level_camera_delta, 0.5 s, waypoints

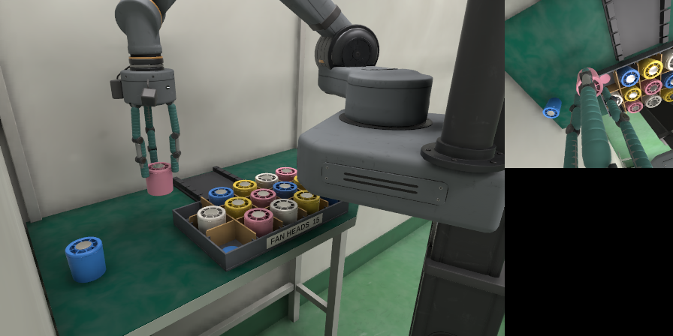R -206 252 674, -1 100 0, 53 1 85, 56. Base. Camera 389, 0 36 93, 100 1 0

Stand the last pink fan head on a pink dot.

R575499478499500499494
